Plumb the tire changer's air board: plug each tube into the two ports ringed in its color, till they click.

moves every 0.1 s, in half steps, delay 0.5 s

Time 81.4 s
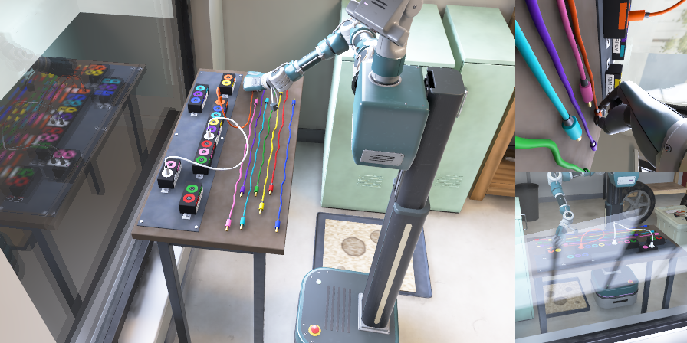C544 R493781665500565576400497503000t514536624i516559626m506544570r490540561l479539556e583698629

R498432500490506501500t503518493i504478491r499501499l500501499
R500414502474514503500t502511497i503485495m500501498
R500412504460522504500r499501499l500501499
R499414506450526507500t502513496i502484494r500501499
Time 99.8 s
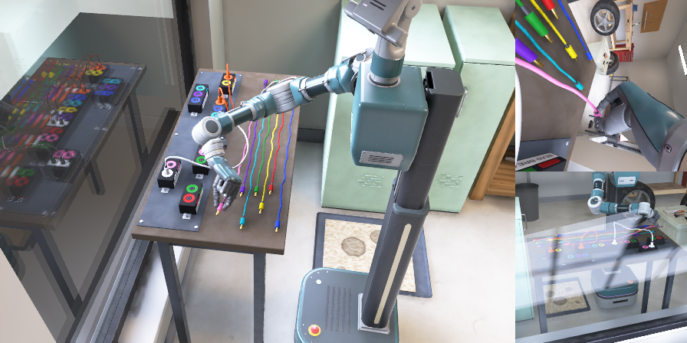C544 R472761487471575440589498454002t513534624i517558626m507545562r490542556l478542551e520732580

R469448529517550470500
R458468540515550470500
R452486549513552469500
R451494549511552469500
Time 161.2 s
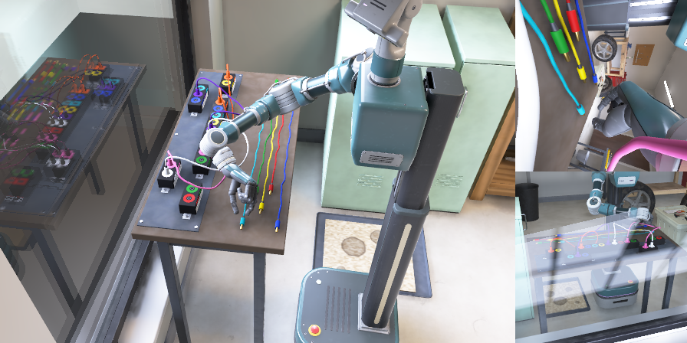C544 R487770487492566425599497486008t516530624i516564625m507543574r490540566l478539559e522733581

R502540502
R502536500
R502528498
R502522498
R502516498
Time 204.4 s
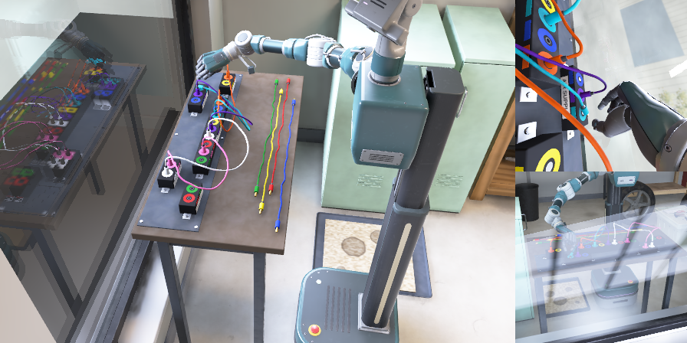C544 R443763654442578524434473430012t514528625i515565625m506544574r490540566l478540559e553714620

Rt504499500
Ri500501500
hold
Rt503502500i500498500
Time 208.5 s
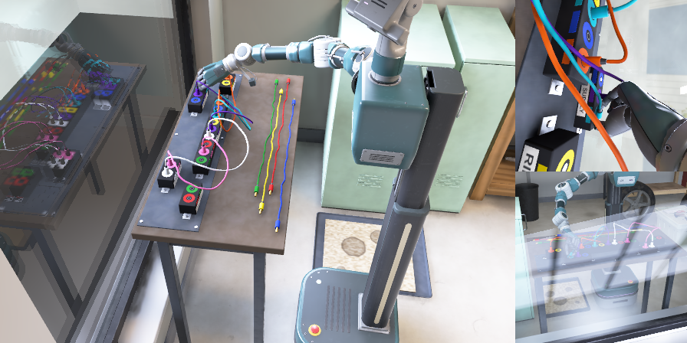C544 R444770651445572543434495425010t513529624i515563625m506544574r491540566l479539560e558714621

Rt506498501
Rm500501501
Rt507497501i499504501
Rt505501501i500500501
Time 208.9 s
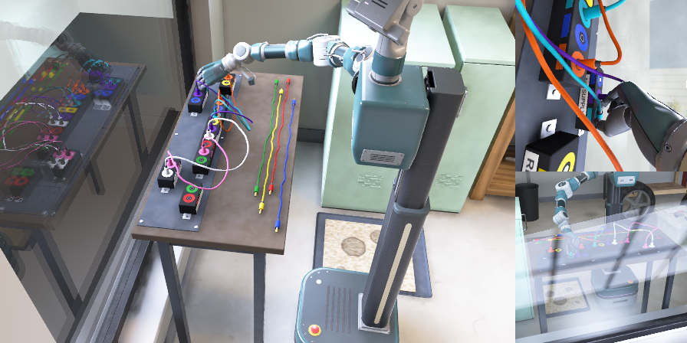C544 R444770651449574543432495427006t512531624i515562625m506543574r490540566l479539560e557713621

Rt503504500i500496500
Rt503505500i501495500
Rt503506500i501493500
Rt502505500i501493500
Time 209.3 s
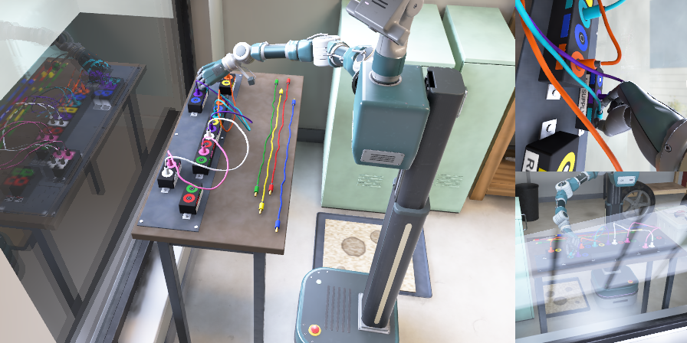C544 R444770651449575543432495427006t512531624i515562625m506543574r490540566l479539559e557713621

Rt502506498i501492497m500500499
Rt503518494i503480493m500500497r500500498l500500498
Rt505528489i506471487m500500497r500500497
Rt505529488i506469486m500500497r500500497l500500497
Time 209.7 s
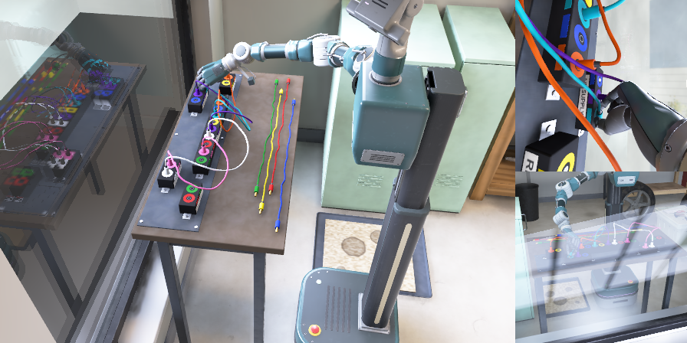C544 R444770651449575543431495427003t513534624i515561626m506543574r490540566l479539559e557713621

Rm500500497r500500497
Rm500500497r500500497l501501497
Rm500500497r500500497
hold
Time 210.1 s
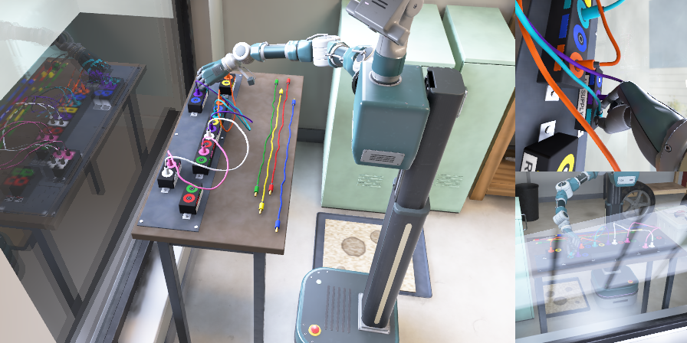C544 R444770651449575542432494427000t513536624i515559626m506543572r490540565l479539558e557713621

R504506498m500500497r500500497l500500498
R502498498
R502488496500500500500m500500497r500501498l500500498
R502466496500504500500
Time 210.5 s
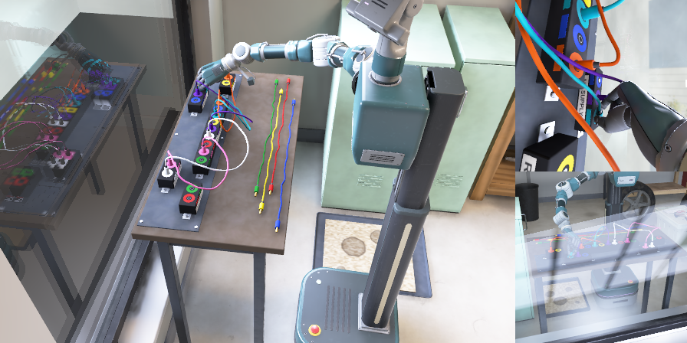C544 R444770651449575542432494427000t513537624i516558626m506543568r490540561l479540555e557713621

R502444496498508496500t505525490i505474488m500501498r499501499l500501499
R500442496489520489500t503518494i503481493r499501499l500501499e495454513
R498456496478534480500t503514496i503484495m500501499e478456506
R496466498472542479500r500501499l500501499e472464501
R496470500470544479500t503515495r500501499e466470497
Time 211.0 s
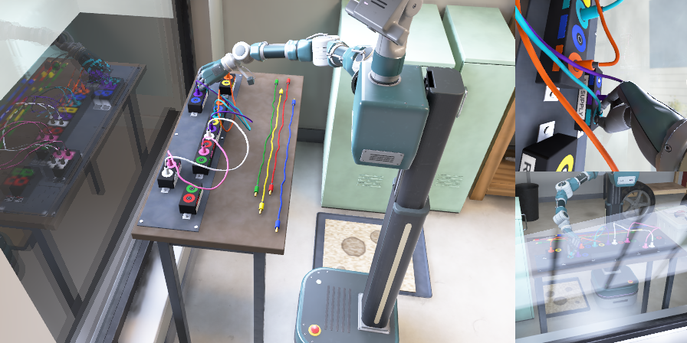C544 R443770650449575542432494427000t513536624i516558626m506544565r491540558l479540553e557712622

R498474500468542481500r500502499
R498474500466542483500
R498476500466542485500
R498476500467542487500
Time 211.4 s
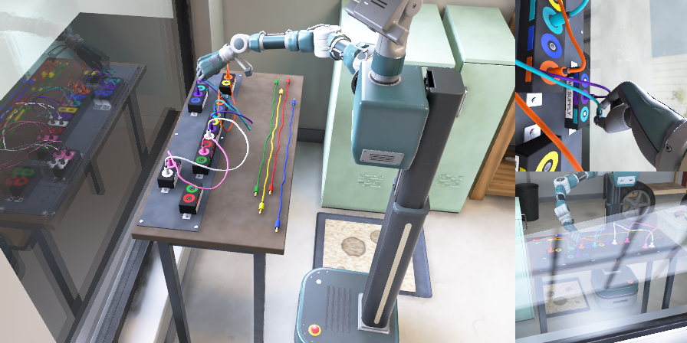C544 R444760650460581542422495437001t513536625i516558627m506545563r490541557l479541551e557704624

R498478500465542491500
R498478502463542494500
R498478504464542498500
R500478504464540499500
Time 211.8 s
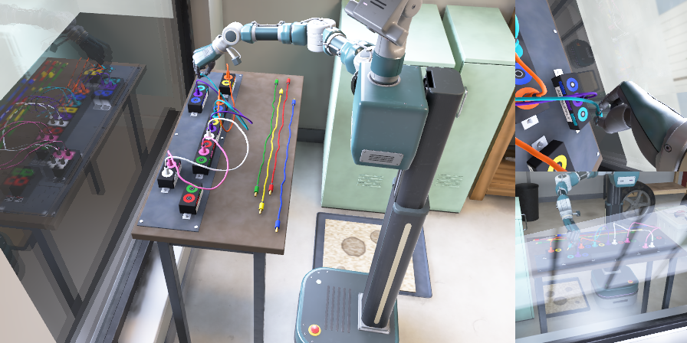C544 R443756651484594531407496464001t514535625i517558627m506545563r490543556l478542551e551699623

R499480506464540501500
R497482506464540503500
R495492509465540507500
R495502511467540509500
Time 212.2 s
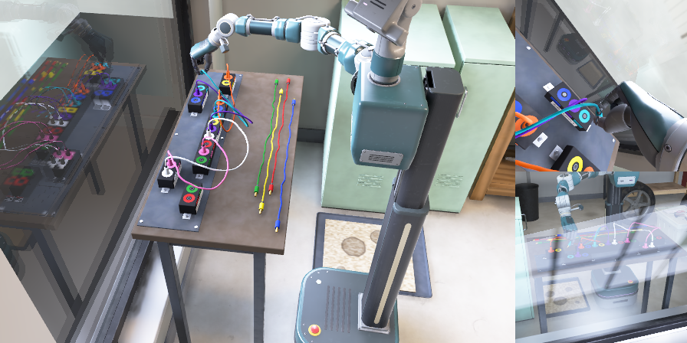C544 R443752651497599510400498494001t514535625i517558627m506545563r490543556l478542551e546697622

R497514508467540513500
R500520504467540515500
R506528501470540517500e527518509
R508530501472536519500
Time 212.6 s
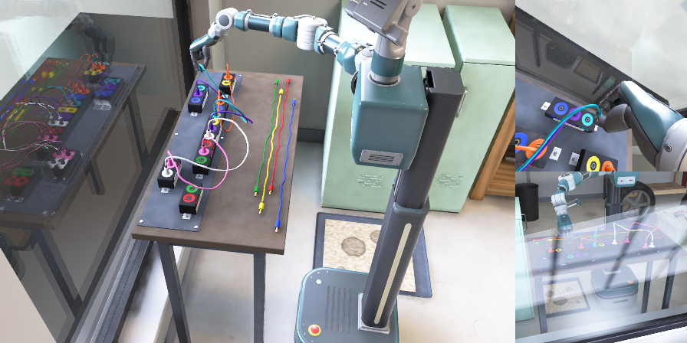C544 R442748652496599485403499523001t513535625i517558627m506545563r490543556l478542551e543696620

R506536497483522514500
R502538498
R499532494500502500500
R502520496
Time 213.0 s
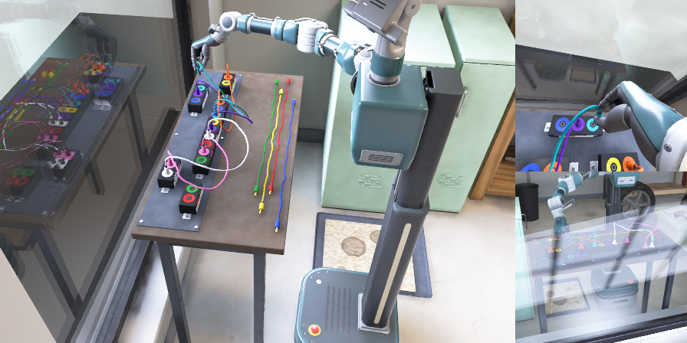C544 R440750653481592465413501549001t513535625i517558627m506545563r490543556l478542551e544699621

R504508498
R504502498
hold
hold
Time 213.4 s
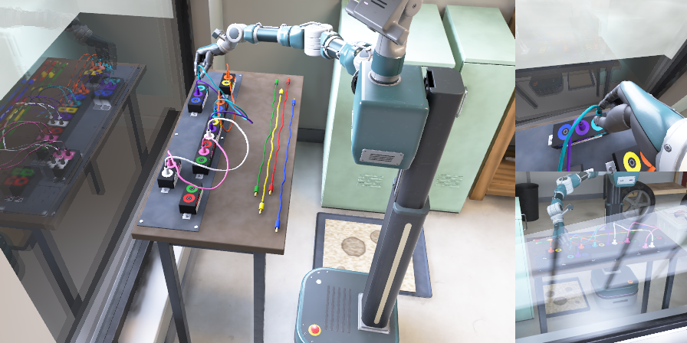C544 R440757654466584458422501563001t513535625i517558627m506545563r490543556l478542551e549703622

hold
hold
hold
R503496494
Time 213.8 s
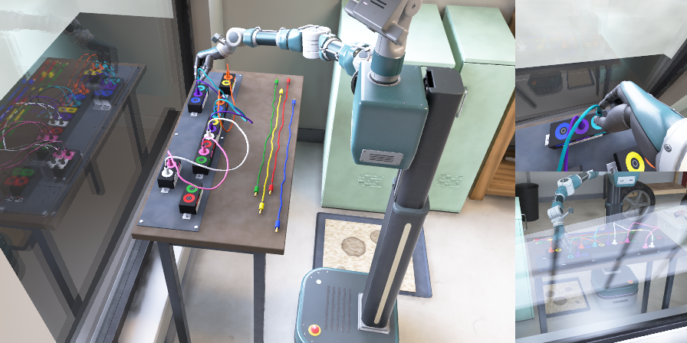C544 R440761654467584458423501563001t513535625i517558627m506545563r490543556l478542551e548705621

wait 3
R504500498496500500500
R506504497492500501500
R506508495488500501500
R503508494492500501500
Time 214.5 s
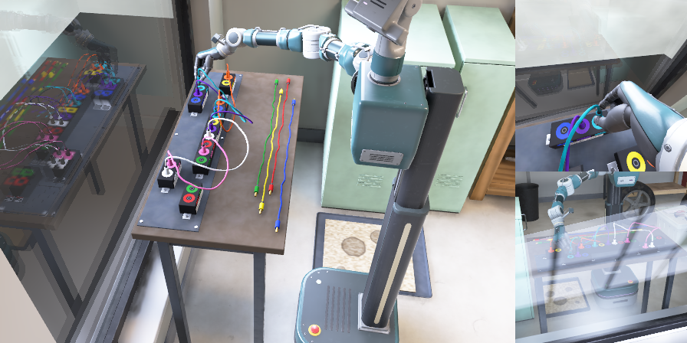C544 R440761653467584458423501563001t513535625i517558627m506545563r490543556l478542551e548705621

R502506496
R502502496
R502502496500500500500
R502502496
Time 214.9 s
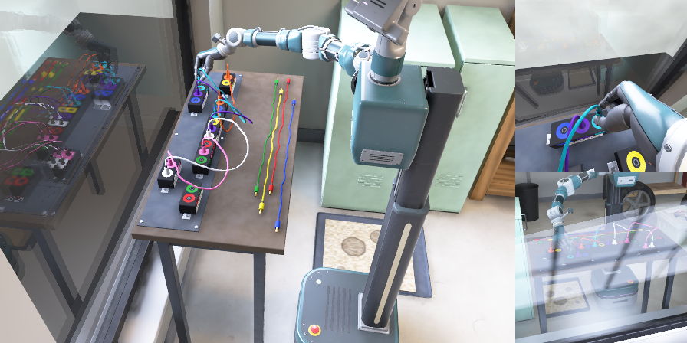C544 R440761653467583456423503563001t513535625i517558627m506545563r490543556l478542551e547705620

hold
R502500498
R504500498
R504502496t504515496i501484494
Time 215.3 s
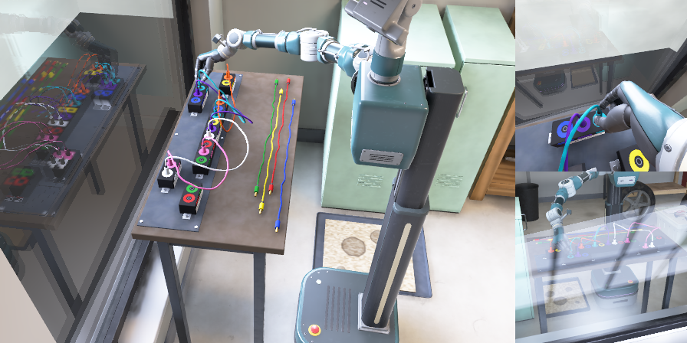C544 R440763653466581453423505563001t513535625i517558627m506545563r490543556l478542551e546707619

R504502496
hold
R504502496
R504504496
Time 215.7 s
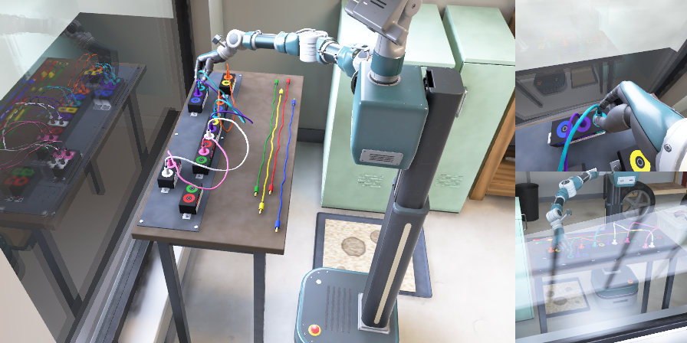C544 R440764653466581452423505563001t513535625i517558627m506545563r490543556l478542551e545707619

R504506496t504518494
R504506496t504520493i503483493
R504508496t504523491i504480491
R504510496t503525490i504477490
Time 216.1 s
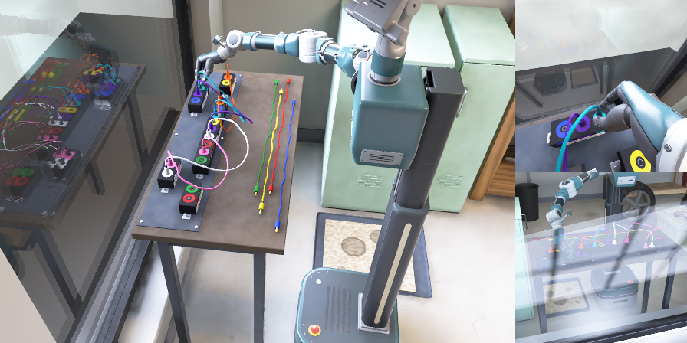C544 R440764653466581452423505563002t513534625i516557626m506545563r490543556l478542551e545708619

R503510494t503527489i503474488
R502498496t503529487i502472486
Ri503471486
hold
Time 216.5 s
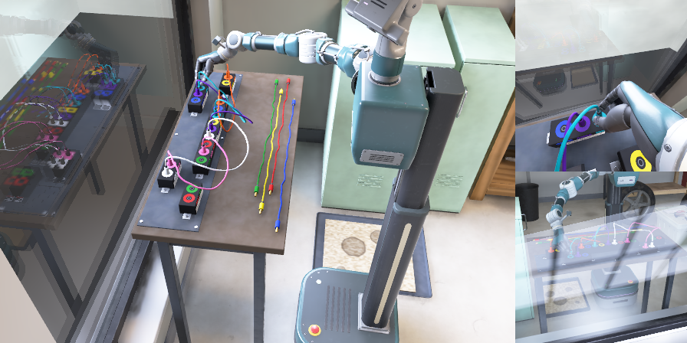C544 R440765653466581453423504563001t514535625i516557626m506545563r490543556l478542551e545708618

hold
hold
hold
hold
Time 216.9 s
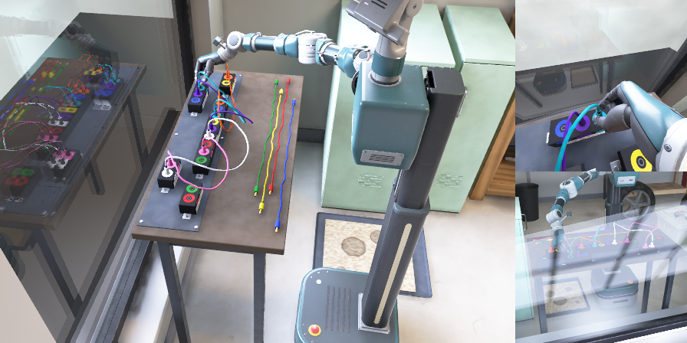C544 R440765653466581452423505563000t514536625i517557626m506545563r490543556l478542551e544708618

hold
R505502493
R505506491t507538480i508462477
R505512491t507541478i509459475
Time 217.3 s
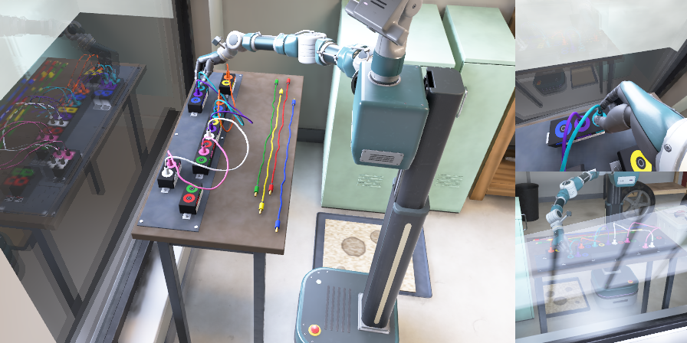C544 R440765653466581452423505563000t513536624i516557626m506545563r490543556l478542551e544708618

R503516492i509459474
R503518494t509540478
R505524493
R505530493
R506534495
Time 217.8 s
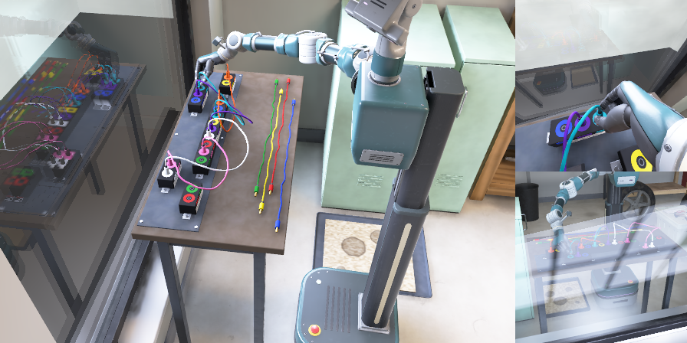C544 R440766653466581452423505563000t513537624i516557626m506545563r490543556l478542551e545708618

R505534493
hold
Ri507467478
Ri507467478
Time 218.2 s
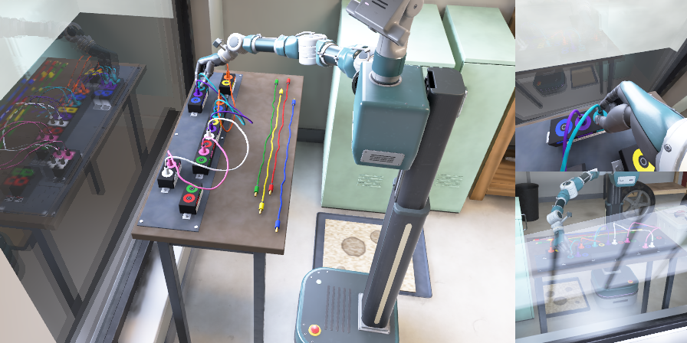C544 R440767653465581453423504563000t512538624i516557626m506545563r490543556l478542551e544709617

hold
Rt503526487i505473485
R508504497t501509496i502490496
R503500494t500499500i500501500
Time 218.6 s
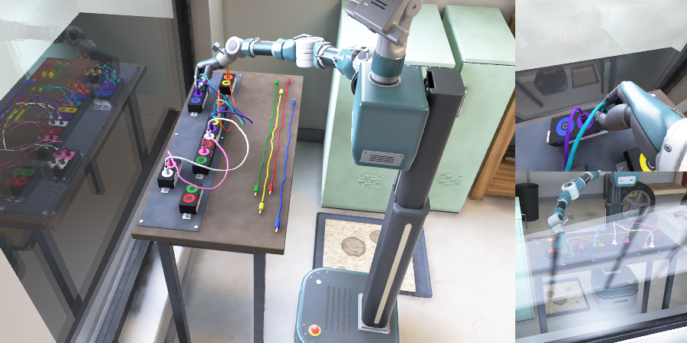C544 R439770651466581452422504563000t517544622i517551624m506545563r490543556l478542551e542711616

R501498492t500499500
Rt500499500i499501500
R504498496t500499500i499501500
R504496498t500495500i499506500m500500502r500499501l500499501
R506496499t499492501i498510500r500499502
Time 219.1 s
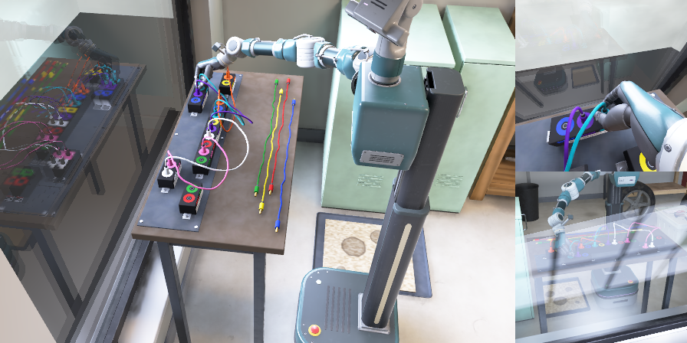C544 R439770651466581452422504563000t517544623i518551624m506545563r490543556l478542551e543711616

R506494501t499492501i497512500m500499507r500498506l500499504
R508484503t499494501i497511501m500499504r500499504l500499503
R511474507t499496501i497508501m500499506r500499507l501499506
R513458511i499501501m500500505r500499505l501499504
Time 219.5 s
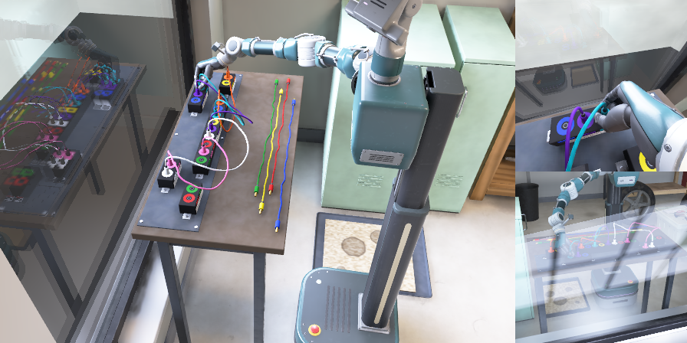C544 R439770651466581452423505563000t517541623i517554625m506545563r490543556l478542551e544710617

R515452511i501496500m500500505r500499503l501499504
R511462507r500500501l500500502
R506484499r500500501
hold
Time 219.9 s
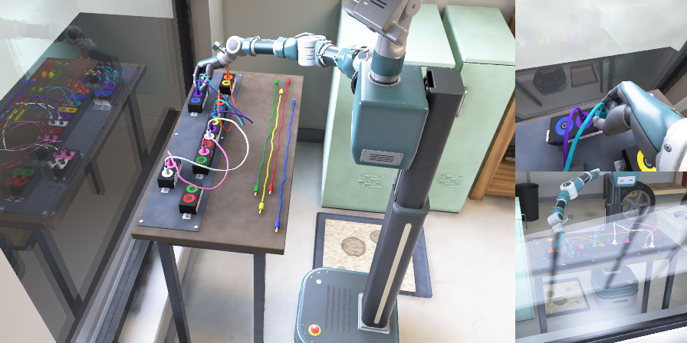C544 R440769652466581452423505563007t516532624i515565625m507544568r490541561l478540554e544710617

hold
R504468496502498500500i499499500
R504432496506498497500
R506394497515494489500i500499500
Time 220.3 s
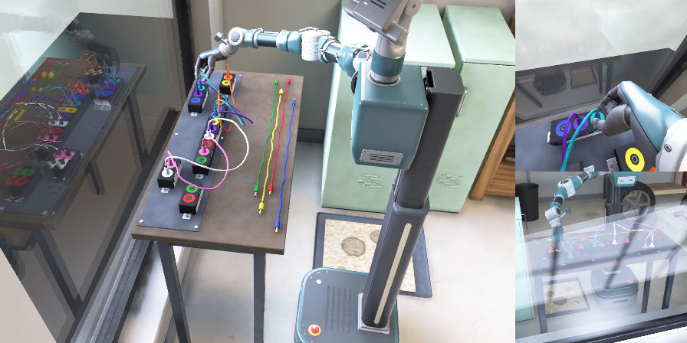C544 R442761654466581453423505563010t515530625i515565625m507543574r490540565l479539559e547706620

R514382497526488481500e504432516
R545394506538484476500
R584426518544482474500
R615462529547480471500
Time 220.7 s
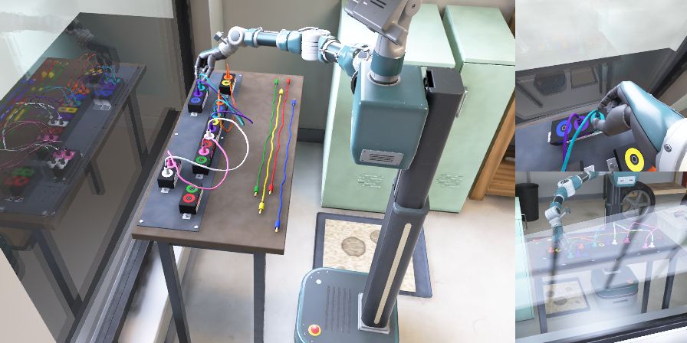C544 R442760654467582453422505563009t515530625i515564625m507544574r490540566l478539559e548706620

R626486532550478473500
R627498530554478473500
R629500528556478474500
R629500526556476476500
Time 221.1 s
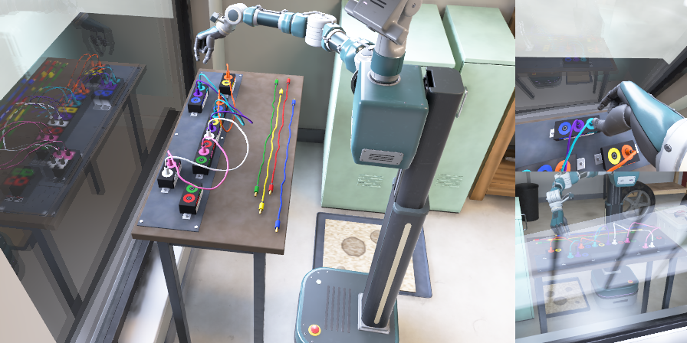C544 R445739655479592465418503558009t515530625i515564625m507544574r490540566l478539559e552693625

R631500527556476480500
R631502529557476482500
R629510530555478485500e614472479
R613538525553478487500e592476475
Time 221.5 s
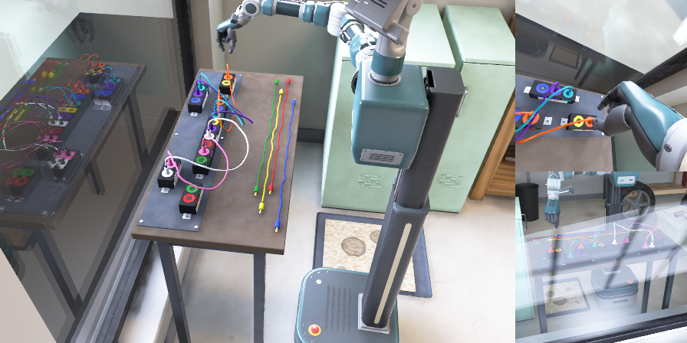C544 R471735663500600498411501546009t515530625i515564625m507544574r490540566l478539559e572687630

R590572519549480489500e562484480
R557604509541482492500e518498494
R524618500532486495500e483516508
R504612496520490498500
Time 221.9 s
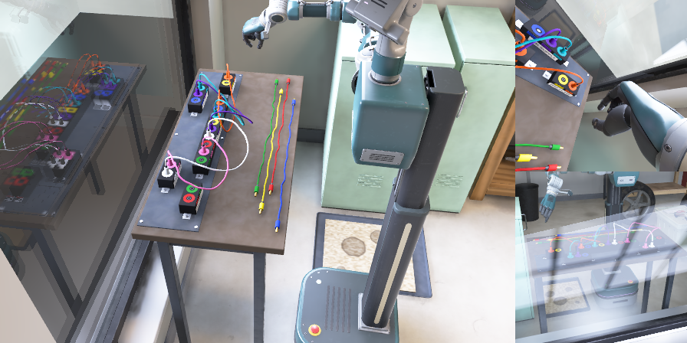C544 R497735671511591539405498531009t515530625i515564625m507544574r490540566l478539559e596681629

R498596498
R500570500502500500500
R500552498
R502528496
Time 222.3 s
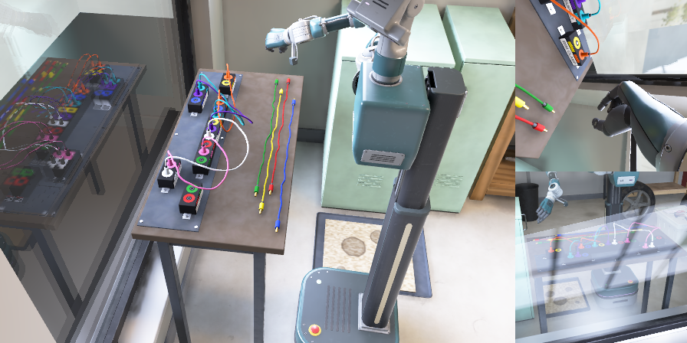C544 R517747677510572569401497517009t515530625i515563625m507544574r490540566l478539559e610678625

hold
R502498498
hold
hold
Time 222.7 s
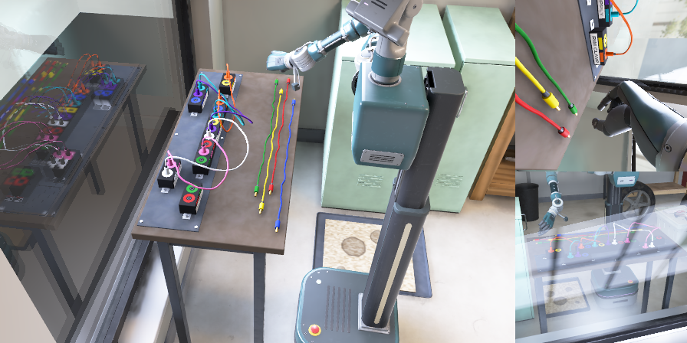C544 R517767677507566575401497512009t515530625i515563625m507544574r490540566l478539559e601682628

hold
R500498500
hold
R500498500
hold
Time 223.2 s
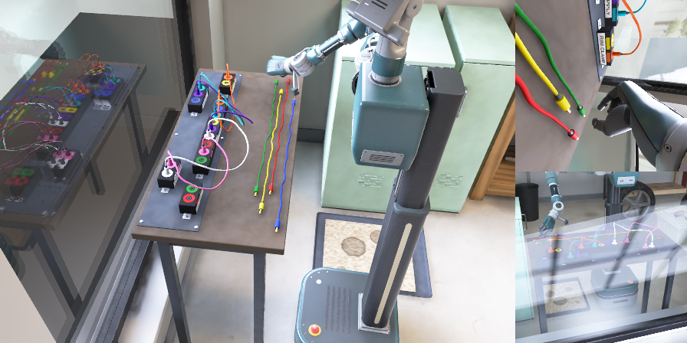C544 R517771677508566575401497513009t515530625i515563625m507544574r490540566l478539559e599683628

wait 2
R502516496
R502532496
R502538496
R500532498
R500526498502500500500
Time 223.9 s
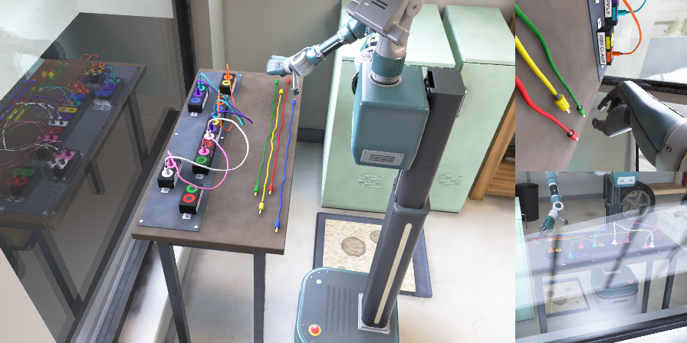C544 R517771677508566575401497513009t515530625i515563625m507544574r490540566l478539559e599683628

R500520498
R502516498
R502512498
R502508496
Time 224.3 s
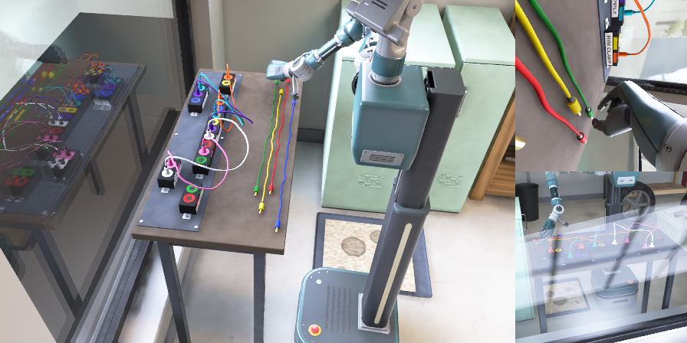C544 R517777677508566575401497513009t515530625i515563625m507544574r490540566l478539559e596685629

hold
R502506498t503500500
hold
Rt504500500
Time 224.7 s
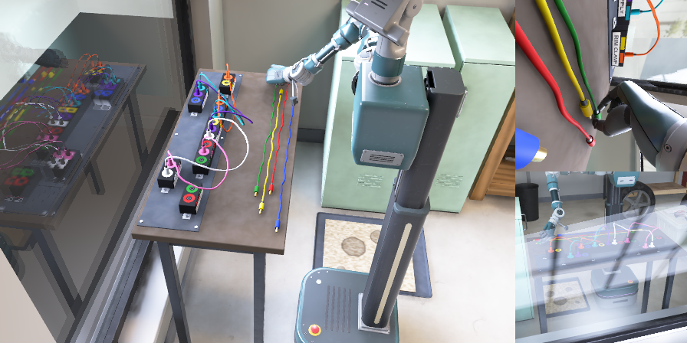C544 R516781677508565576401497513009t513530625i515563625m507544574r490540566l478539559e592687629

hold
Rt503503500i500498500
Rt502505500i500496500
hold
Rt502506500i501494500
Rt502505500i501493500
Rt502505500i501493500
Rt502505499i501492498
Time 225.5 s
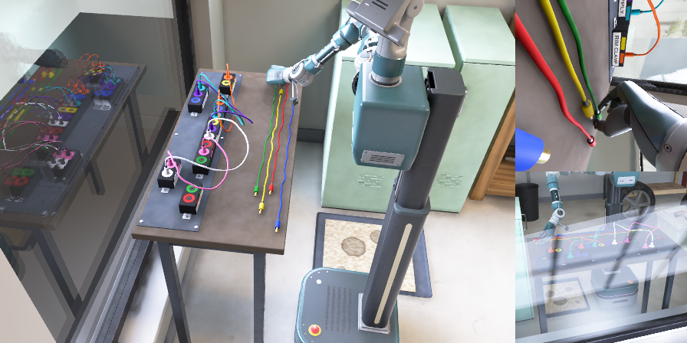C544 R517781677508565576401497513009t513530624i515564625m507544574r490540566l478539559e591687630

Rt503515495i503483494m500500498r500500498l501500498
Rt504524490i505474488m500500497r500500497
Rt504526488i506471486m500500497r500500497l501500497
Rt504526489i506470486m500500497r500500497
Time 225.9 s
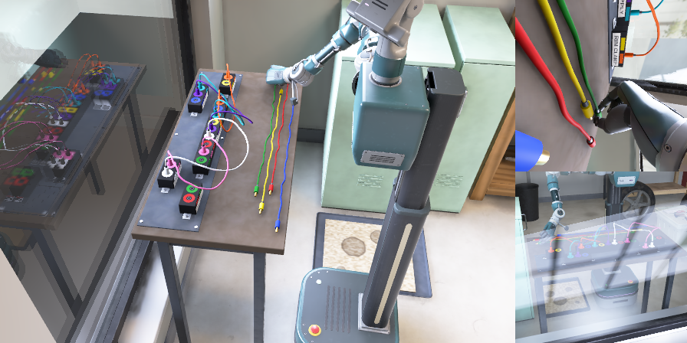C544 R516781677507565576401496512003t513535625i515561627m507544574r490540566l478539559e591687630

Rm500500497r500500497l500500498
Rm500500497r500500497l500500498
Rm500500497r500500497l500500498
hold
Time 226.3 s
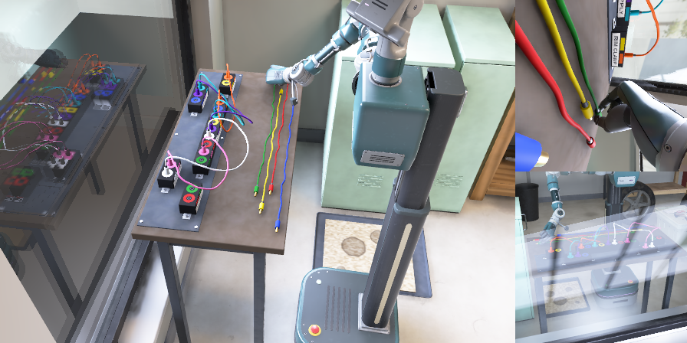C544 R516781677507565576401496512000t514537624i515560626m507544572r490540564l479539558e591687630

R506506497m500500497r500501497l500501498
R504498498500500498500
R502486498500500500500m500500497l500501498
R500460498r499501499
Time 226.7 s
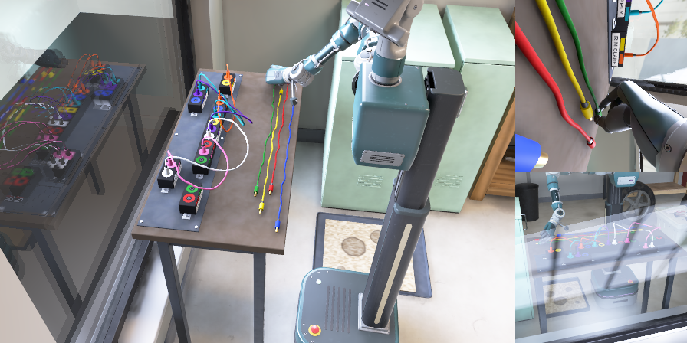C544 R516781677507565576401496512000t514538624i515560626m507544568r490540560l479540555e591687630

R500428498496498500500t503523491i505473489m500501498l500501499
R502396498488496501500t502515495i503481493r500501499l500501499
R504374498480494502500t502512496i503484494r500501499
R502368498476494502500r500502499e572460477
R499374494476492502500t502515495i503483494e554458479
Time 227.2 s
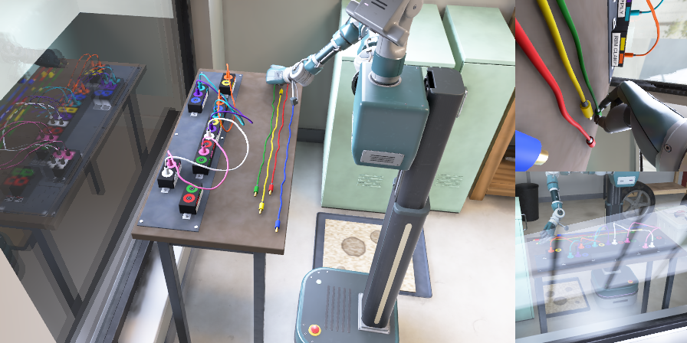C544 R516781677507565576401496512000t514538624i515560626m507544565r490541557l479541552e592687629

R488382477474490503500t502514495i502485495e531460485
R475392450470490501500e519460488
R458422418466490499500e500482498
R447464393464488499500t503516495i503484494
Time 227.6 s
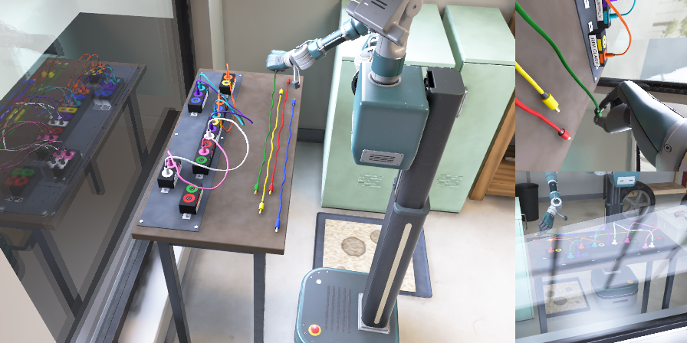C544 R516762677505570571401497511001t514536625i516559626m507545563r490542556l478542551e604680627

R438492379464488499500t503518494i503481493
R436500376464488498500t503516495i503484494
R436500376462488498500t502514495i502486495
R438500375461488496500
